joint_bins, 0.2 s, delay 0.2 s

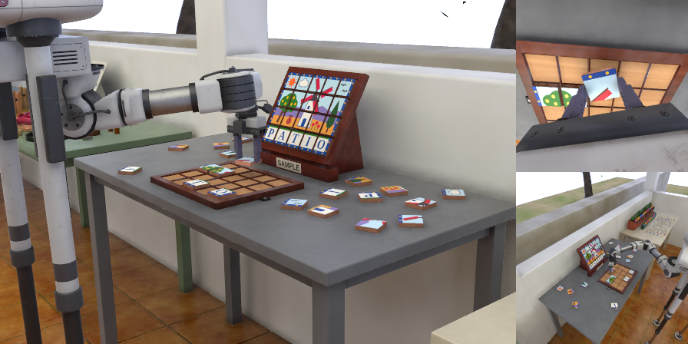R joints 40 96 -93 97 -85 87 39, 767 78 69, 1 -1 -100, 30 -95 1, 55. Torso joints 592. Base. Camera -317 -1448 512, 57 78 -25, 80 -60 -3

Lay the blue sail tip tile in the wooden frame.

137 126 125 128 126 125 139 117 128 128 128 128
